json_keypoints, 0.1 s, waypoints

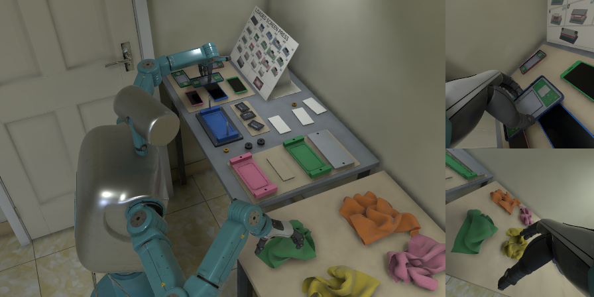R 474 -370 194, 0 0 -100, 100 0 0, 96, tips 15 -12 123, 21 106 124, 4 106 125. L 481 708 75, -1 1 -100, 15 -99 -1, 56, tips 15 -12 124, 21 -81 125, 5 -84 125. Base. Camera 163 -1114 1318, 15 72 -68, 97 -23 -2
{"right": {"points": [474.0, -370.4, 313.7, 416.0, -370.4, 193.7, 532.0, -370.3, 193.7], "thumb": [15.0, -12.0, 123.1], "index": [21.2, 105.6, 124.3], "middle": [4.0, 106.3, 125.3]}, "left": {"points": [482.1, 706.5, 195.3, 487.3, 670.3, 74.8, 475.6, 745.3, 75.7], "thumb": [15.2, -11.6, 124.4], "index": [21.4, -81.2, 125.0], "middle": [4.5, -83.9, 124.9]}, "base": [0.0, 0.0, 0.000]}

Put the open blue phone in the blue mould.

{"right": {"points": [473.9, -370.4, 313.3, 415.9, -370.4, 193.3, 531.9, -370.3, 193.3]}, "left": {"points": [478.3, 647.2, 225.3, 473.5, 616.9, 105.3, 481.6, 677.4, 105.2], "thumb": [16.0, -22.5, 123.3], "index": [21.3, -75.0, 124.3], "middle": [4.5, -79.9, 124.2]}, "base": [-0.1, -0.2, -0.001]}
